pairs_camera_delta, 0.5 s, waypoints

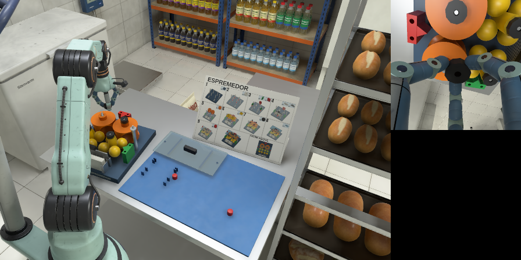R -369 -107 1345, 0 75 66, -64 51 -58, 26, tips 0 -19 145, 18 11 145, -20 11 145. Base. Camera 1022, 1 -75 -66

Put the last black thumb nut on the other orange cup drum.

position x=-46 y=+4 z=+49 rotation rx=+0.1 ry=-24.2 rz=-20.9 grip=-14 thumb thumb_x=+0 thumb_y=+20 thumb_z=-11 index index_x=-25 index_y=-14 index_z=-16 middle middle_x=+29 middle_y=-15 middle_z=-18 | base forward=+0 left=+0 turn_left=+0.0
